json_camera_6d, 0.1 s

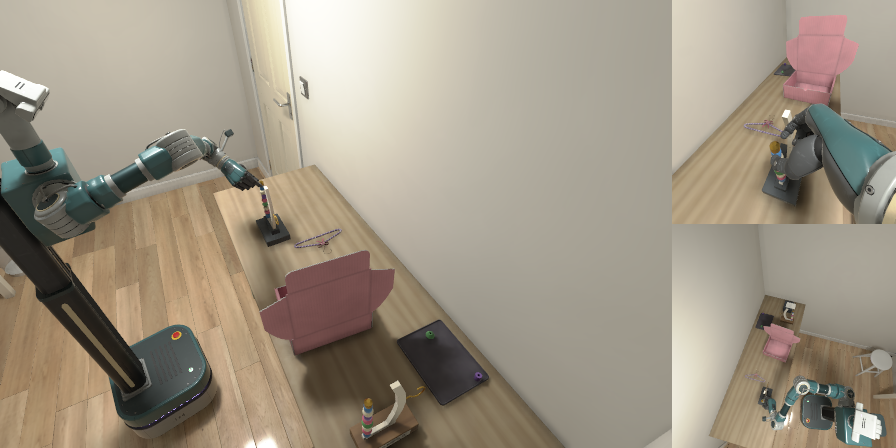R -304 -161 1393, 63 39 67, 46 51 -73, 18, tips 16 24 124, 15 69 125, 6 44 74, -10 41 65, -21 39 59. Base. Camera 1000, -4 -76 -65
{"arm": {"position": [-0.304, -0.161, 1.393], "rotation": [0.626, -0.768, -0.135, 0.464, 0.506, -0.727], "gripper": 0.018, "thumb": [0.016, 0.024, 0.124], "index": [0.015, 0.069, 0.125], "middle": [0.006, 0.044, 0.074], "ring": [-0.010, 0.041, 0.065], "little": [-0.021, 0.039, 0.059]}, "base": [0.000, 0.000, 0.000]}

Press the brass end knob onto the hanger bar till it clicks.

{"arm": {"position": [-0.331, -0.159, 1.374], "rotation": [0.626, -0.768, -0.135, 0.464, 0.506, -0.727], "gripper": 0.029, "thumb": [0.015, 0.015, 0.124], "index": [0.015, 0.079, 0.125], "middle": [0.006, 0.043, 0.074], "ring": [-0.010, 0.040, 0.066], "little": [-0.021, 0.039, 0.059]}, "base": [0.000, 0.000, 0.000]}
